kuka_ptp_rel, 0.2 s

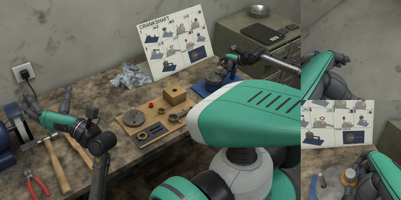R joints 82 99 -75 101 87 -40 50, 524 -499 99, 31 40 -86, 82 -57 3, 21, tips 17 22 106, 17 72 108, 7 44 68, -10 41 60, -21 38 54. L joints 43 33 3 140 -2 -78 117, 506 304 423, 94 -31 17, -29 -95 -11, 96, tips 15 12 123, 21 -106 124, 4 -106 125, -13 -107 122, -28 -104 102. Torso joints 218. Base. Camera -171 461 938, 60 -46 -66, -63 -78 -3

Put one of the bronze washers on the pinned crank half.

R: PTP_REL {A1 -0.36, A2 -0.10, A3 -0.41, A4 -0.36, A5 0.15, A6 0.74, A7 -0.32}
R: GRIP(18.8)
L: PTP_REL {A1 0.10, A2 -0.02, A3 -0.17, A4 -0.05, A5 -0.11, A6 -0.03, A7 0.02}
